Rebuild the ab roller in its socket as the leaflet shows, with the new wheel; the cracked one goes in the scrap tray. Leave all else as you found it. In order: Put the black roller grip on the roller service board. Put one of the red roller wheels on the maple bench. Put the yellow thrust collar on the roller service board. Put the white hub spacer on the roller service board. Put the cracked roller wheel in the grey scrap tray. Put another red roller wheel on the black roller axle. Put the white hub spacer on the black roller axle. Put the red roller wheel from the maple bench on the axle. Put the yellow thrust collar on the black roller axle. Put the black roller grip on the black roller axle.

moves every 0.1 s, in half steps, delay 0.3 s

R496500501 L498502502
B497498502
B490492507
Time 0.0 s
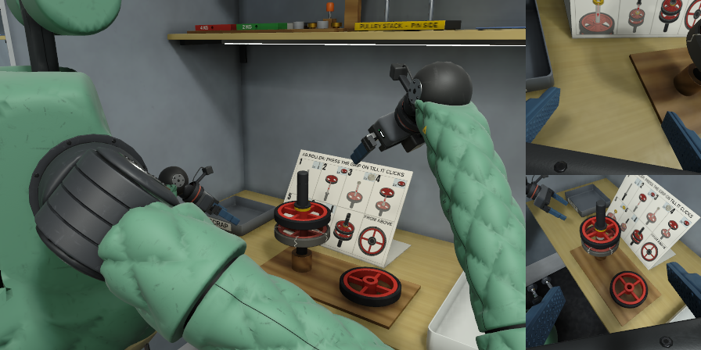C518 R554554464483560578588474540110e564610332 L471637573573564525539491408110e375685482

L494500497 B480484515
B470476522
R494498489 B461469528
B454464532
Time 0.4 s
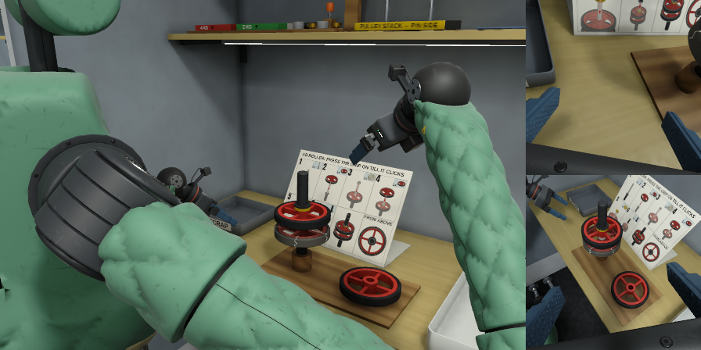C518 R553554464481560578588474541110e564610331 L469638572573564525540490409110e374685481

B450460536
B448459538
B448458538
B449460536
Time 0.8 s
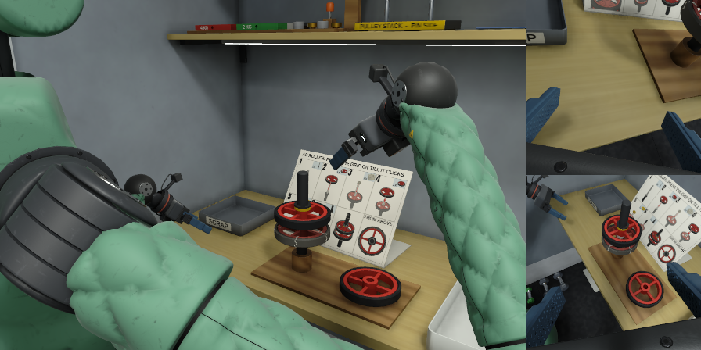C518 R540553454475560576584474548110e564610325 L448636555570564531548491413110e362685460

B455464532
B460469528
L497504504 B469476522
B479484515
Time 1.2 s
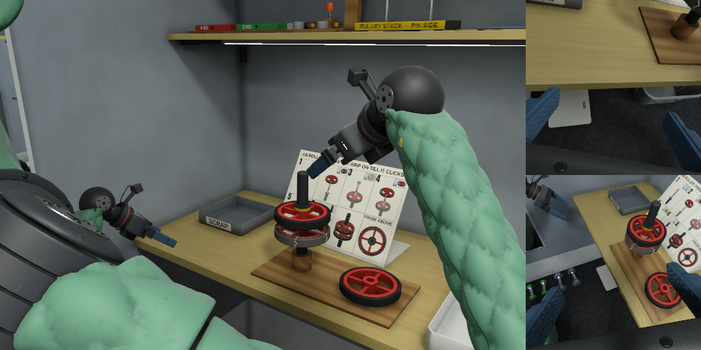C518 R528554444467560573579474556110e564610318 L425637534567564539556491418110e350685431

B491492507
hold
hold
hold
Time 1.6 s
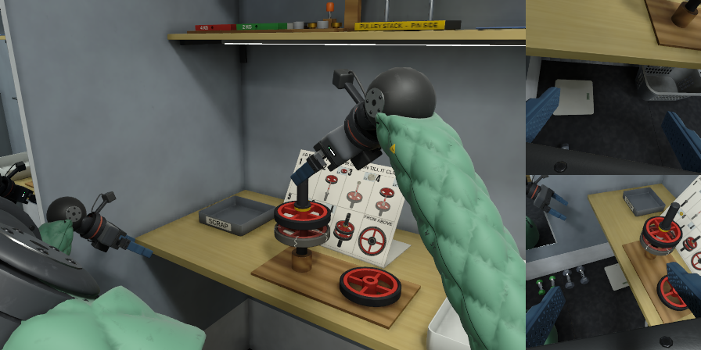C518 R522554437463560571575474560110e565610314 L414636522564564542561491421110e344685412

hold
hold
hold
hold
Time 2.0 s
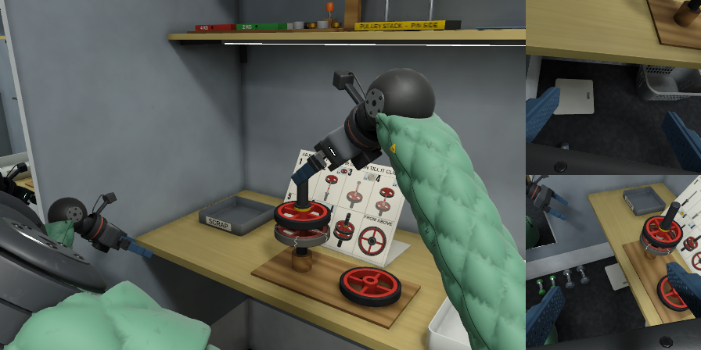C518 R522554438463560571575474561110e565610313 L414637523564564542561490421110e344685411

hold
R497508526498502500500 L519490509500502500500e565504522
R497516552498504502500 L542476518500504500500e596502544
R499528583497508504500 L572462529502508502500e596498578
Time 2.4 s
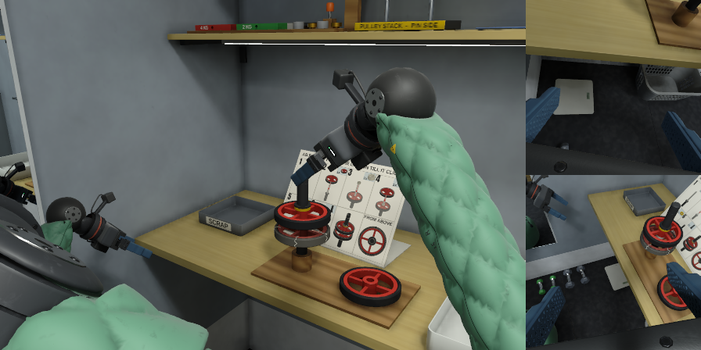C518 R522554437463560571575474561110e565610312 L414637522564564542561491421110e344685410

R502534602495510505500 L587460536502510502500e571490602
R500536612493512505500 L594456540502514502500e567486612
R498534613493514505460 L596456540502514502460e569480612
R498534609493516505460 L597458538502516502460e568474606
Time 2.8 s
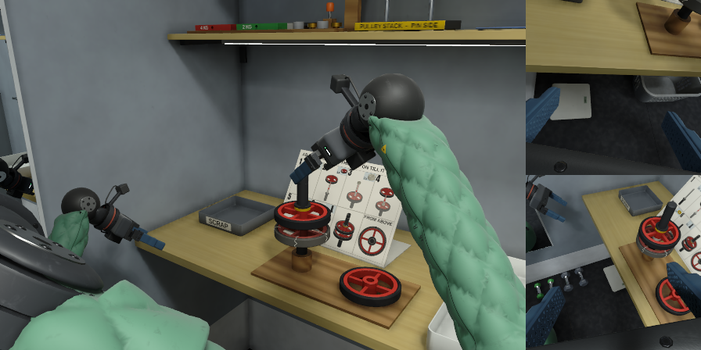C518 R522558449465560571578477558110e565611321 L425631526565564540558492419110e357685417

R499534608493518505460 L597460536502516502460e567468600
R501534608493518505460 L599460538502518502460e566464595
R500536610491518506472 L601464539504518503465e567460591
R500536612491520506500 L601468539504520503500e568458585
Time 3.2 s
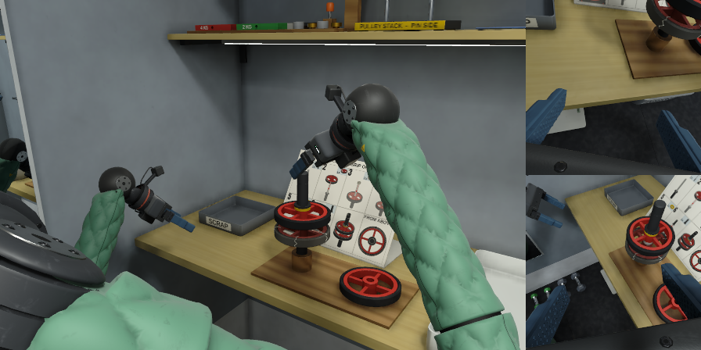C518 R523564470468563571583482553100e563613339 L443624534567565535551493414097e370682438

R500536612491520506500 L600472541502520502500e567454581
R501534608493518507500 L598474540502518502500e566452575
R502534610493516507500 L600474541502518502500e566448571
R502536610493516505500 L605476539504518503500e567446567
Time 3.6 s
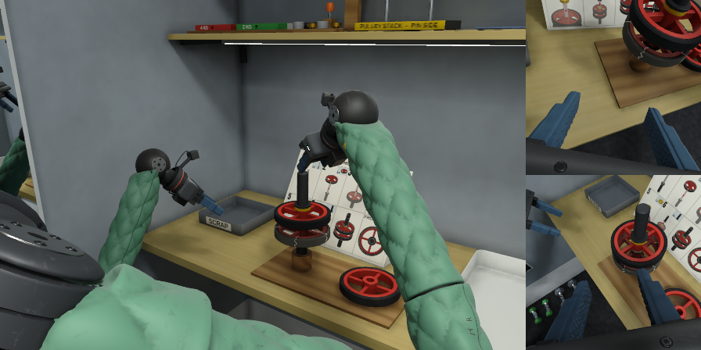C518 R524573496475567570590491542050e559614358 L467616543570567526538496407070e383675455

R502534610495516505500 L607478540504516503500e566442563
R503532598495512503500 L603484539502514502500e565442557
R501528586495510503500 L603486539502514502500e566440553
R501518563498508502500 L593490537502512500500e559444545
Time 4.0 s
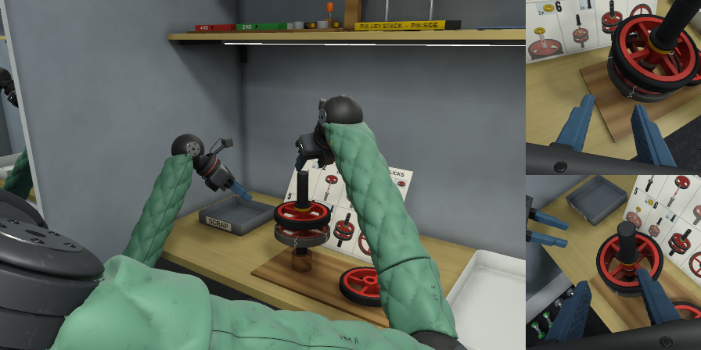C518 R525580519479570569595497532050e553612375 L488611551571568517525498403041e396665469

R498514542 L584492531502508500500e552448538
R501506518 L563496522502506500500
L544498514
R501498496 L519502506
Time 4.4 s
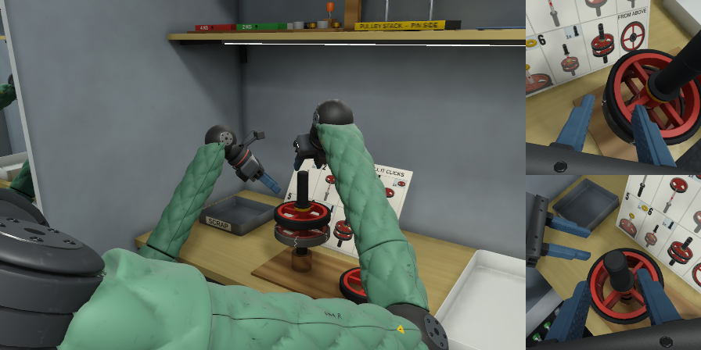C518 R526585535481571568597500526050e548610389 L509608560571570511516499401041e407654479

hold
hold
hold
hold
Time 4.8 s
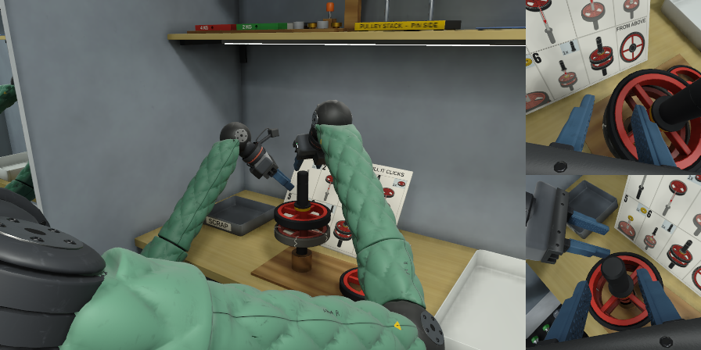C518 R526585537482571568597500526050e547610390 L517608562571570510514500401041e413649482

L500500498
R499500496 L501500496
R499500494
L499500496
hold
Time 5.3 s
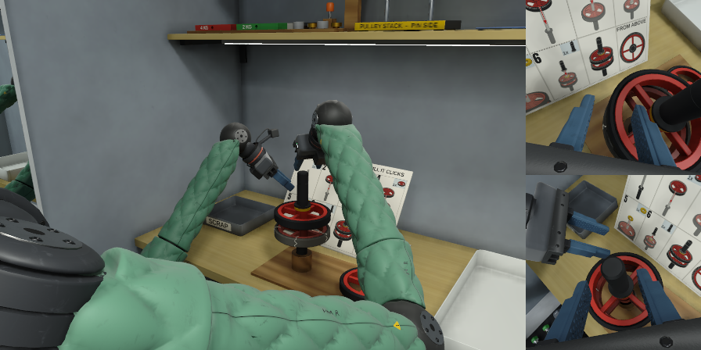C518 R526585537482571568597500526050e547610390 L517608562571570510515500401041e413649482

hold
hold
R494512511 L515512495
R489526525 L530528493
R488540534 L534544492
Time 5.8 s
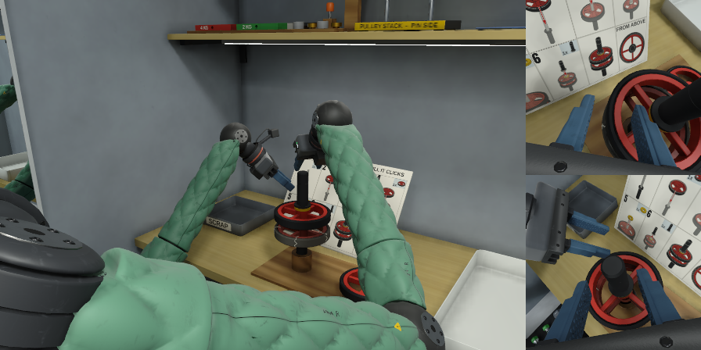C518 R526585537482571568597500526050e547610390 L517608562571570511515500401041e413649481

R489546537500502500500 L527550495
R488546530 L515552495
R493538517 L503544496
R495528503 L499534496
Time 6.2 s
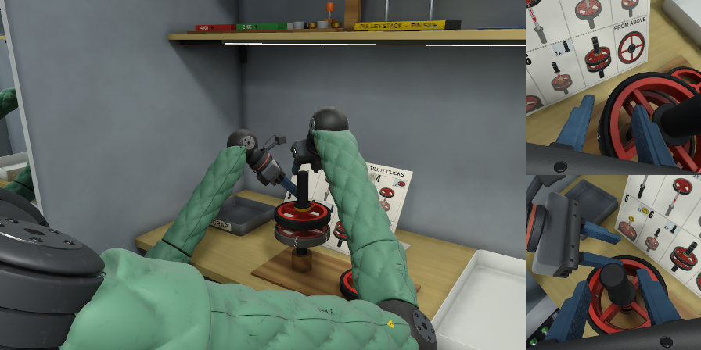C518 R524591542482571568597500526050e545611393 L522614561571570510515500401041e414650479

R498520498 L499522496
R501510496
R500504498 L498506498
hold
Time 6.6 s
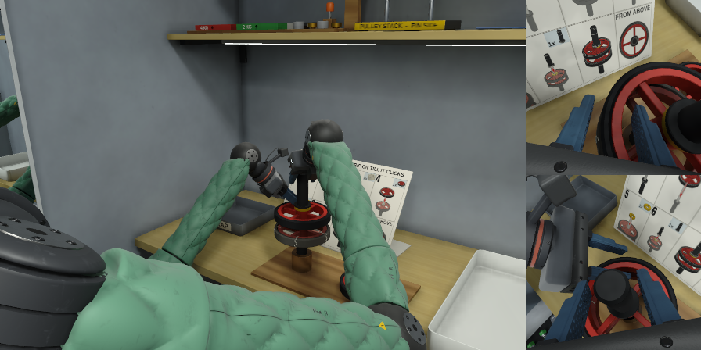C518 R523598546482571568597500525050e542613394 L524623561571570510515500401041e413653476

hold
hold
hold
hold
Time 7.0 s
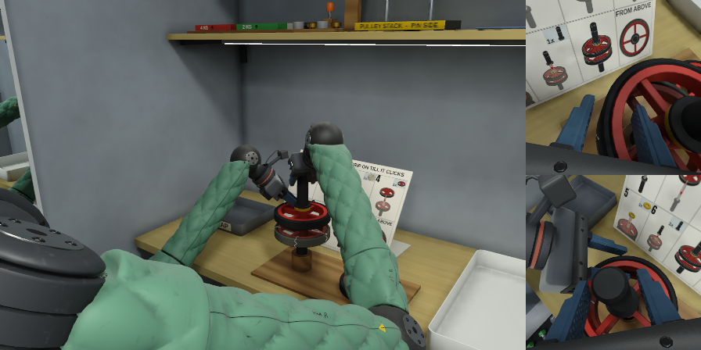C518 R523599546482571568597500525050e542614394 L523624561571570510515500401041e413654475

L498498498
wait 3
R498500498502500500460 L498500498500502500460
R498500498502500500460
R499502496500500500460 L500500498500500500500
R499500496500500500467
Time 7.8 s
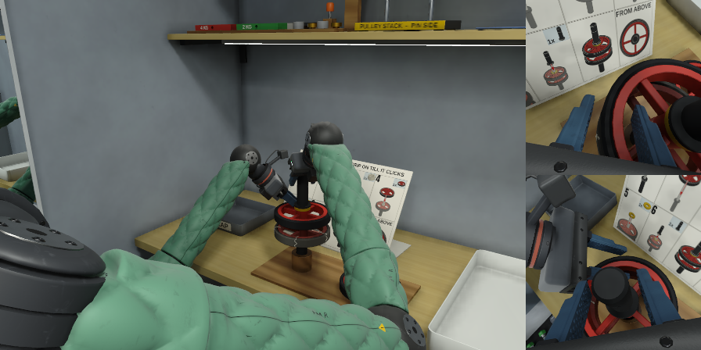C518 R523599546482571568597500525050e542614394 L523624561571570511515500401041e413654475

L498500498
hold
R500494498
R500482498
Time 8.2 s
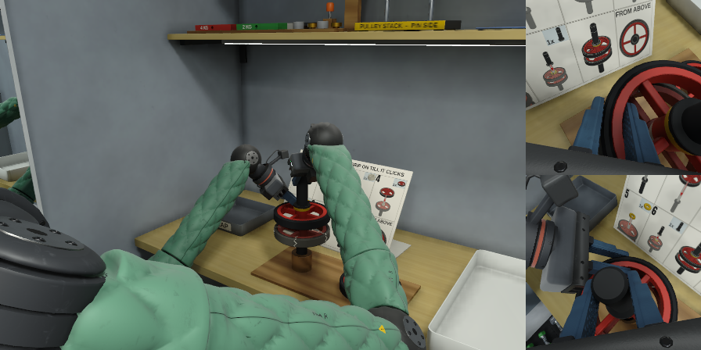C518 R523599546482570569597500525031e542614394 L524624561571570510514500401021e413653475

R500462498e498480522
R501438496e499470526
R499428496e503462529
R499418496e504454531
R503418496
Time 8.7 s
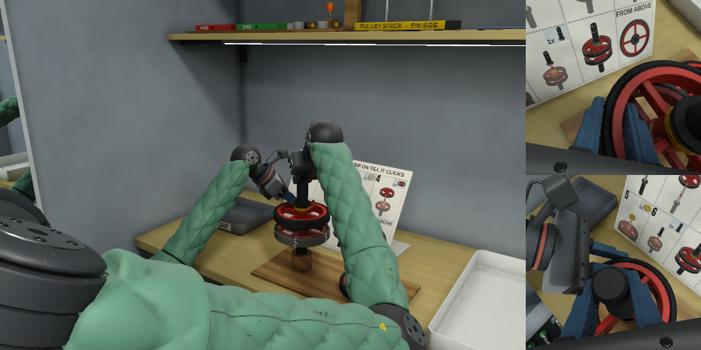C518 R523596546482571568597500525031e542613395 L524624561571570510515500401021e413654475

R509428497
R531448496
R562464493500502500500
R589490490500504500500
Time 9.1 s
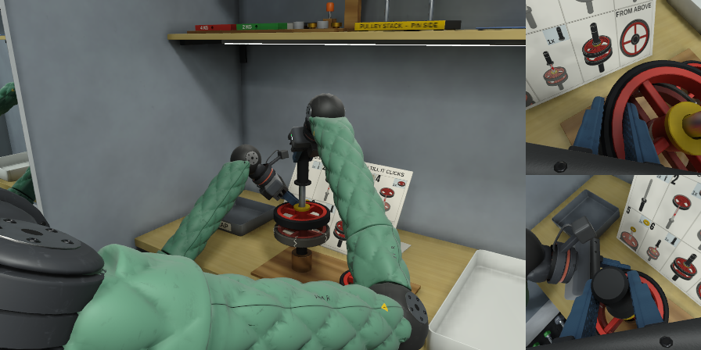C518 R523581546482571569597500525031e544605399 L524624561571570511515500401021e413654475

R597522491500504500500
R591554490500504500500
R579578492500506500500e500528480
R556592494e491540484
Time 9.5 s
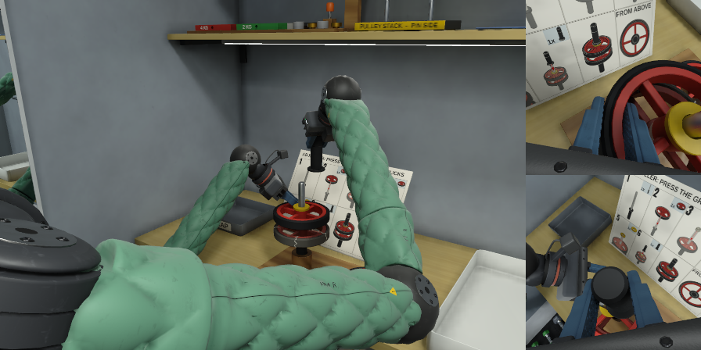C518 R535573545483571569597500524031e547599398 L523624561571569510515500401021e413654475

R543602496500506498500e486544485
R533608496500506498500
R523610496502506500500
R519612495500506500500
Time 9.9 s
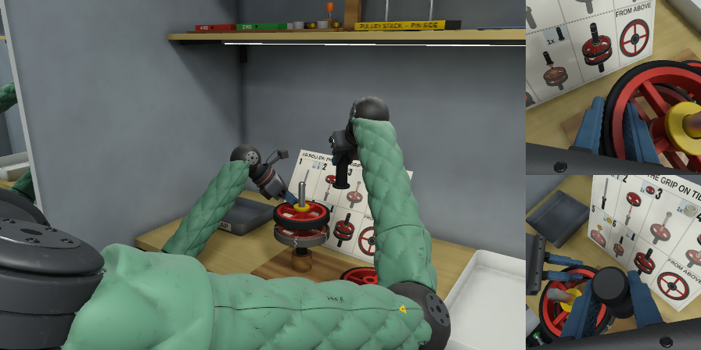C518 R551587544485571569598501521031e549604392 L523624561571570510514500401021e413654475

R515614497500506500500
R509610497e474542497
R505614497500504500500e470546499
R502606498500504500500
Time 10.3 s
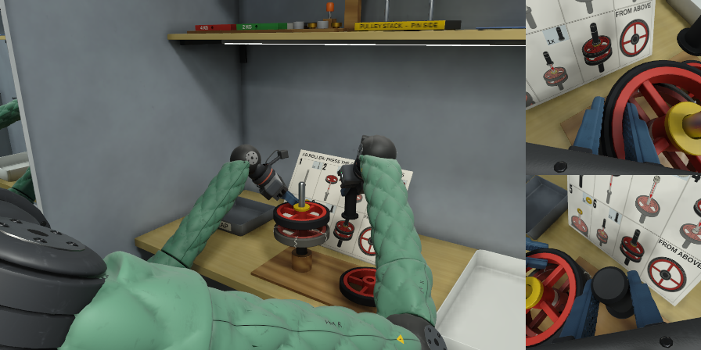C518 R557610543488571570599500517031e547614386 L523624561571569510515500401021e413654475

R500596498
R500580498500502498500
R500560498
R498544498
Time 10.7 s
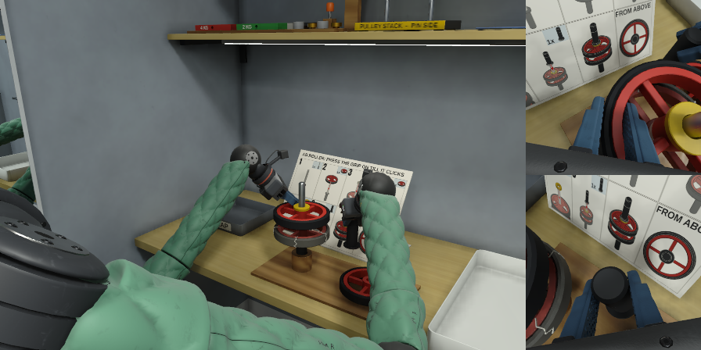C518 R559630543489571570599501515031e542624383 L523624561571570510514500401021e413654475

R498530498
R498520498
hold
hold
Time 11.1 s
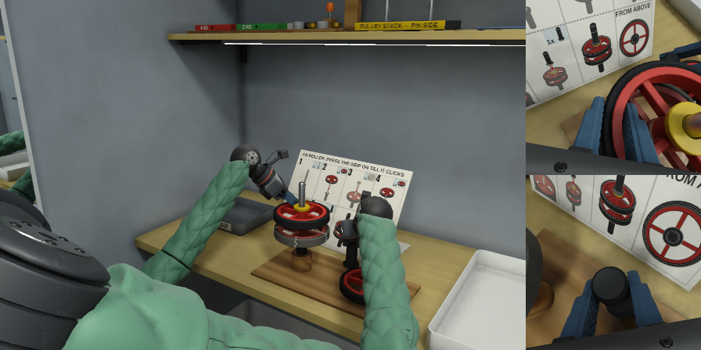C518 R559646543491571570599500513031e540628381 L523624561571570510514500401021e413654475

hold
hold
R498502500500500500519
hold
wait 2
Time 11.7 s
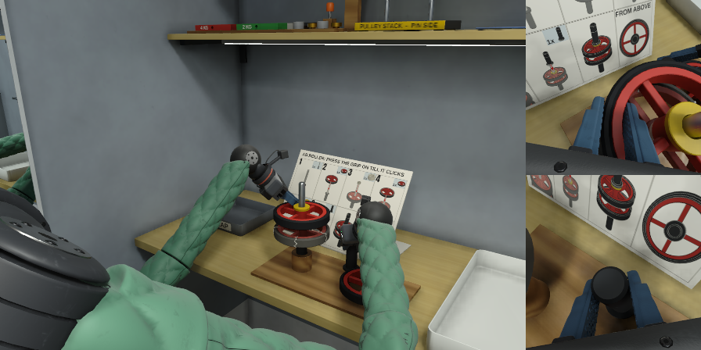C518 R559649543491571570599500513031e539629381 L523624561571570510514500401021e413654475

R498498498
hold
R497488491
R500470480
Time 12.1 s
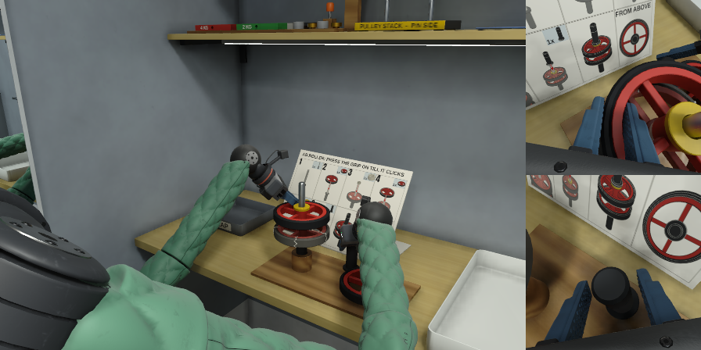C518 R559649543491571570599500513050e539629381 L523624561571570510514500401021e413654475

R500444467500498500500
R498422457500496500500e521484486
R492408452502496500512e521482484 Le502490513
R482404454502494500500
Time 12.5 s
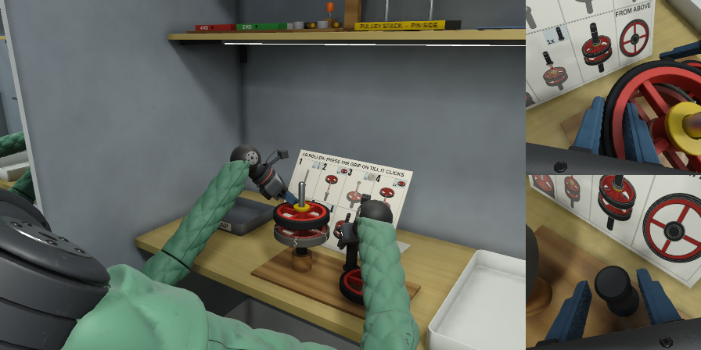C518 R559646542491571570599500513050e540629380 L523624561571570510514500401021e413654475

R471404460500494500500
R455406467500494502500
R441410479500492502500
R426418493500492500500
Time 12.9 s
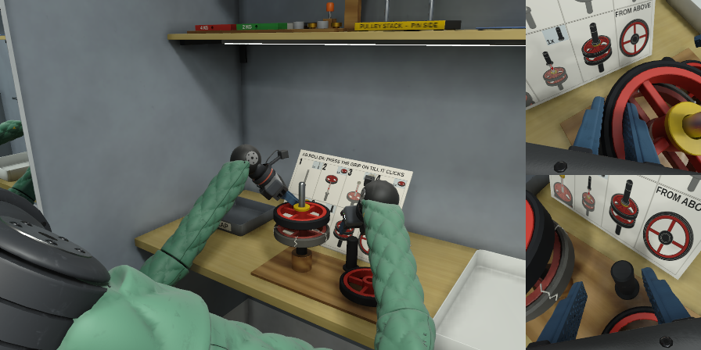C518 R558629533489570570599500516062e545626373 L523624561571570511514500401021e412654476

R413434511500494500500e488486545
R404450525502494500500
R408474538502494500500
R416496550500494500500
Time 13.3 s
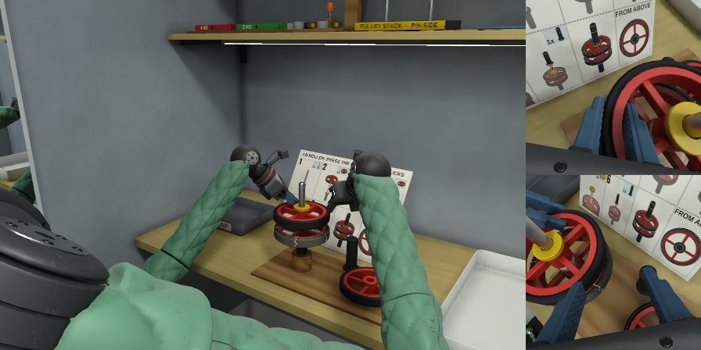C518 R549612528485570570598500520062e549621373 L523624561571570510514500401021e412654476

R437522554
R460534550
R483542538
R491544529502500500500
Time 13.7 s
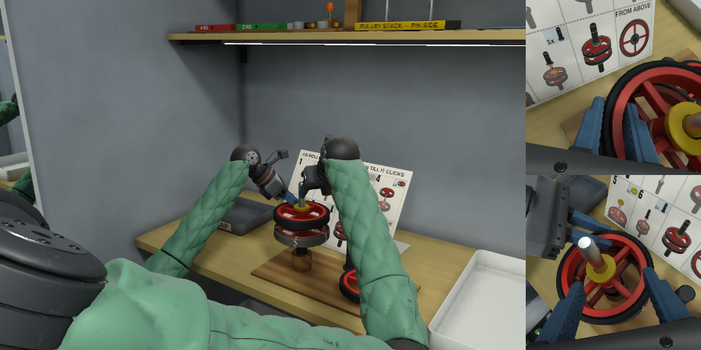C518 R529604535483570570597500524062e545620383 L523624561571570510514500401021e412654476

R493540517
R497532506e482512511
R500520498
R498510498
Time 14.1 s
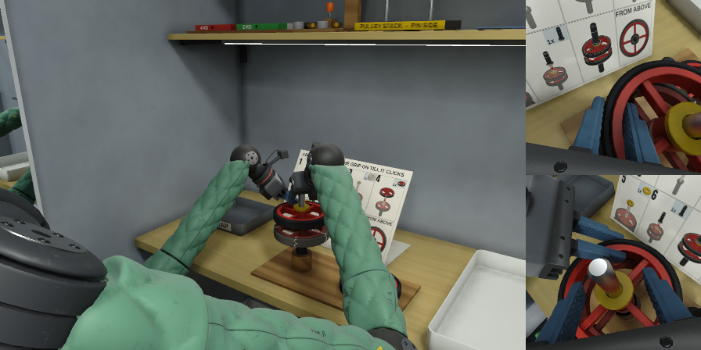C518 R524612545482570569597500525062e540622389 L523624561571569510514500401021e412654476

hold
hold
hold
R496500497
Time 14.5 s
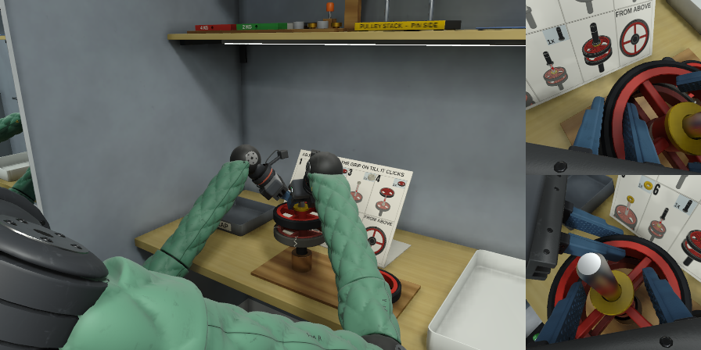C518 R523617546482569570597500525062e538624389 L523624561571569510515500401021e412654476

R494500497500500500460
R497500495500500500460
R499500496500500500460
R498500498500500500460
R498496498500500500490
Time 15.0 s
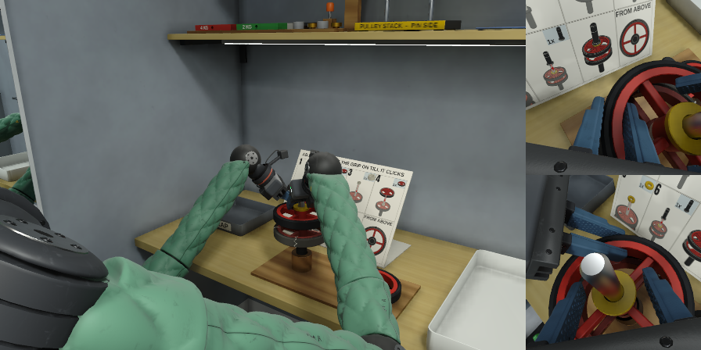C518 R523617546482569570597500525062e538624389 L523624561571569510515500401021e412654476

R498474498500500500490
R500448498500500500490
R498422498
R498412498
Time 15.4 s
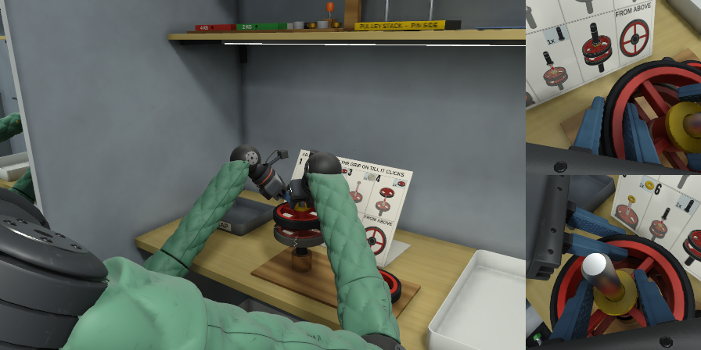C518 R523616546482570570597500525044e538624389 L523624561571569510514500401021e412654476

R498412498
R497422495e504462531
R490446490
R477470480
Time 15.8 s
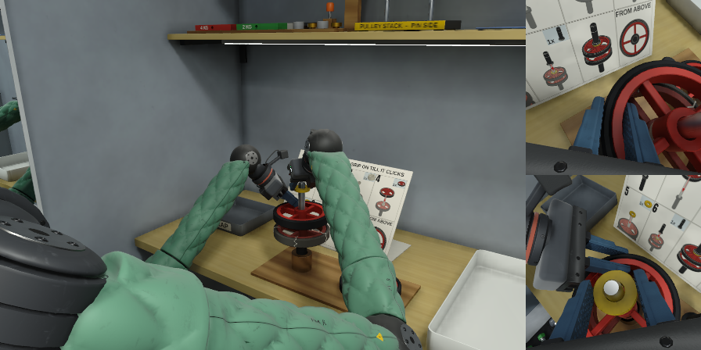C518 R523600546482570569597500525044e540617392 L523624561571569510514500401021e412654476

R456500462500504500500
R437524444500506500500
R429548434500506500500
R431558431500508500500e484562456
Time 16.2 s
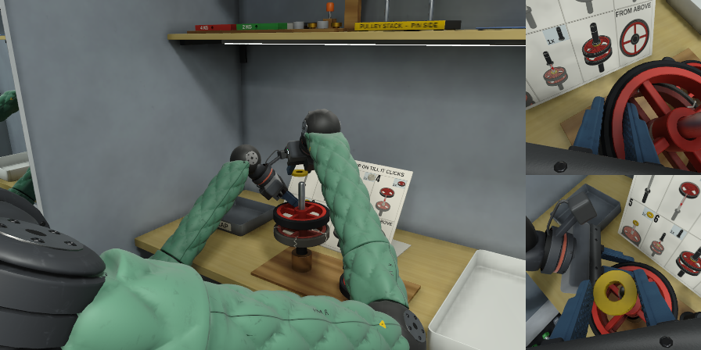C518 R520590543482570570597500525044e542613395 L523624561571570510514500401021e412654476

R437572432500508500500
R445580433500508500500 L498496498
R458588438500510500500 L498476498
R470594442500510500500 L498448498
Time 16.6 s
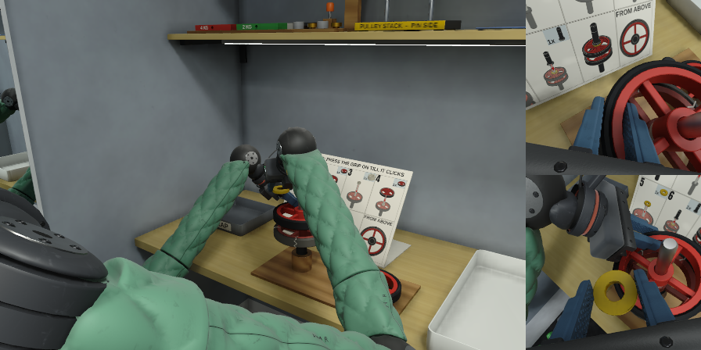C518 R506600531486569571598500519044e541622386 L523624561571569511515500401021e412654476

R489602447500510500500 L498422498
R510604457500510500500 L500408498
R532606469500512502500 L500400498e533448543
R554600481500512500500 L500400498e533446543
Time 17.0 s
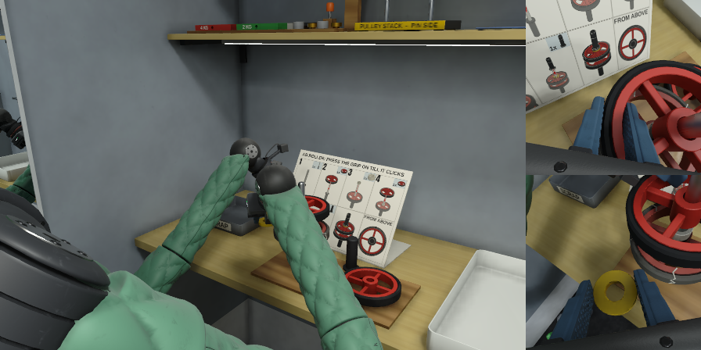C518 R498618519491569572599500512044e537636374 L523617561571570510514500401021e414652477

R572590497500510500500 L498412498498500500500e530450538
R582580507500510500500 L494422499
R589570516500508500500 L476432508498496500500
R588560520500508498500 L452440520500494500500
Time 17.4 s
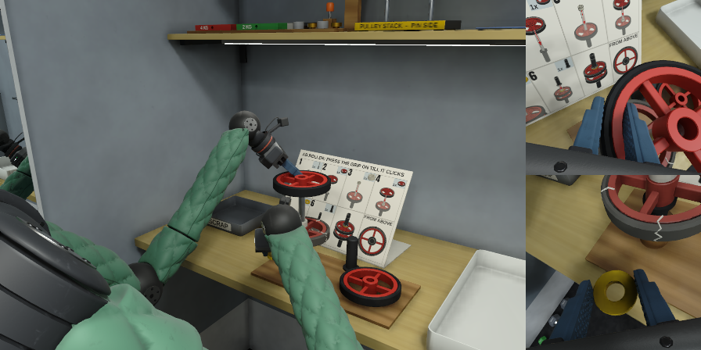C518 R506639513496569572600500505044e534645360 L523598561571570510514500401021e419644484

R574548519500506498500 L423462531500490500500
R554542516 L404482537498486498500
R533540510500502500500 L394506544498482498500e448518517
R512538502500502500500 L399530543500482500500
